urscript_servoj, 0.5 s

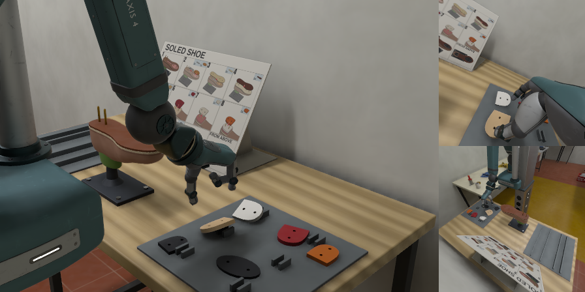R joints -90 30 135 -31 19, 33 477 878, -20 18 -96, 26 96 12, 43, tips 15 8 125, 15 87 126, 6 44 73. Torso joints 634. Base. Camera 654 -87 1306, -68 63 -37, 68 73 0
servoj([-1.5733, 0.5186, 2.3613, -0.5382, 0.3377])
rq_move(141)
set_thumb([0.015, 0.008, 0.125])
set_index([0.015, 0.087, 0.126])
set_middle([0.006, 0.044, 0.073])
set_torso([0.634])
set_base([0.000, 0.000, 0.0000])

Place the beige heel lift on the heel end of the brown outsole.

servoj([-1.5683, 0.6668, 2.3294, -0.6696, 0.3561])
rq_move(133)
set_thumb([0.015, 0.006, 0.125])
set_index([0.015, 0.089, 0.126])
set_middle([0.006, 0.044, 0.074])
set_base([0.000, 0.000, 0.0003])
